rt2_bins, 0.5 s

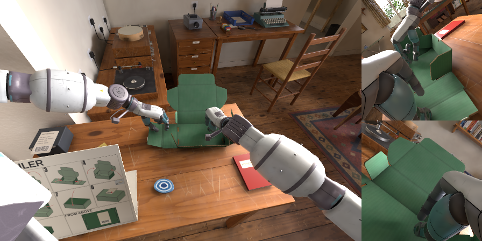R 703 159 820, 22 18 -96, 73 62 29, 0, tips 21 44 153, 24 72 155, 8 54 93. L 570 357 826, 13 -22 -97, -49 83 -26, 15, tips 21 -34 153, 23 -82 155, 9 -55 93. Base. Head 29 49. Camera 185 37 1439, 58 32 -75, 48 -88 0

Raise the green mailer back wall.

0 126 129 107 128 128 126 255 128 128 128 128 128 128 128 128 128 129 130 108 128 128 125 223 128 128 128 128 128 128 128 128 128 128 128 128 128 128
